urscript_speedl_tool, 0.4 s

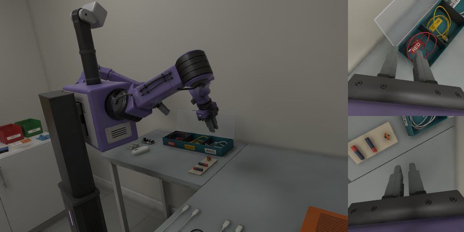R 144 376 1079, 26 94 24, 72 -35 59, 15. L -91 381 1504, 62 79 -3, -10 5 -99, 32. Base. Camera 573, -3 26 96, 99 12 0

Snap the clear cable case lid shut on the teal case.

speedl(in_tool([-0.011, -0.013, -0.008, 0.00, -0.01, 0.06]), a=5) # right
rq_move(214) # right
speedl(in_tool([0.014, -0.092, 0.033, -0.03, 0.22, 0.20]), a=5) # left
rq_move(168) # left
set_base([0.000, 0.000, 0.000])
